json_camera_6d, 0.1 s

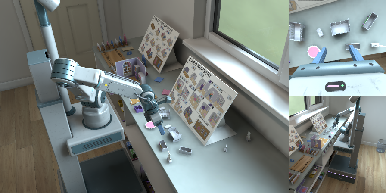R 74 150 1372, 32 72 61, 27 55 -79, 70. Base. Camera 1710, -5 -82 -57
{"arm": {"position": [0.074, 0.150, 1.372], "rotation": [0.908, -0.418, 0.015, 0.267, 0.553, -0.789], "gripper": 0.070}, "base": [0.000, 0.000, 0.000]}

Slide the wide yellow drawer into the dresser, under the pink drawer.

{"arm": {"position": [0.074, 0.186, 1.346], "rotation": [0.909, -0.416, 0.011, 0.260, 0.548, -0.795], "gripper": 0.070}, "base": [0.000, 0.000, 0.000]}
